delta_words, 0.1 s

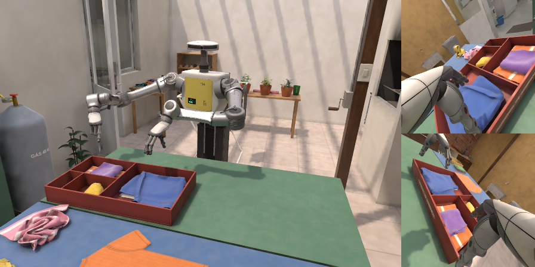R -579 595 1534, 3 99 -10, 30 -10 -95, 74, tips 9 -10 133, 16 112 134, 7 47 80, -11 44 71. L -229 591 1380, -3 100 -4, 58 5 81, 104, tips 9 10 133, 25 -113 135, 7 -113 136, -12 -114 131. Base. Camera 1595, 1 34 94, 100 -2 0

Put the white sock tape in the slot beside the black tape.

R left 1 down 1 tipaway 0 close 1t500500500i500500500m500500500r500500500 L left 1 down 1 tipaway 0t500500500i500500500m500500500r500500500 B451516514
